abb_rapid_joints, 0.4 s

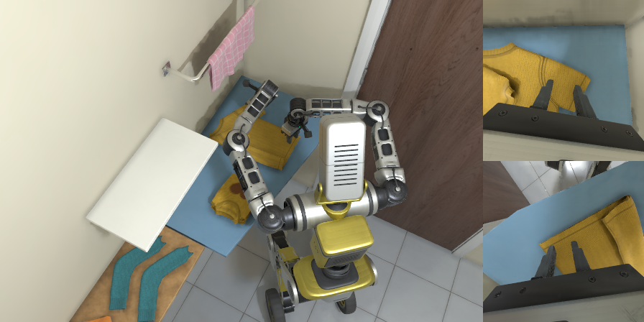R joints 106 11 -97 86 -74 87 -137, 435 12 44, 0 0 -100, -51 86 0, 30. L joints 103 14 -104 60 -98 81 -102, 633 138 47, 36 22 -91, 52 -85 0, 40. Torso joints 228. Base. Camera -485 447 1554, 49 -11 -86, -23 -97 0
T_ROB_R: MoveAbsJ [106.0,10.8,-97.2,85.9,-74.1,87.2,-137.3], vmax, fine, tool0;
T_ROB_R: g_MoveTo 30.4;
T_ROB_L: MoveAbsJ [103.1,14.2,-103.9,59.7,-98.2,81.4,-102.4], vmax, fine, tool0;
T_ROB_L: g_MoveTo 39.6;
Set_torso [228.3];
Set_base [0.0,0.0,0.0];

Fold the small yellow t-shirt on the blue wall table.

T_ROB_R: MoveAbsJ [104.9,12.3,-98.1,84.1,-75.0,86.7,-137.6], vmax, fine, tool0;
T_ROB_L: MoveAbsJ [100.4,10.6,-102.8,50.3,-98.3,75.9,-115.9], vmax, fine, tool0;
T_ROB_L: g_MoveTo 33.6;
Set_base [0.0,0.1,0.0];
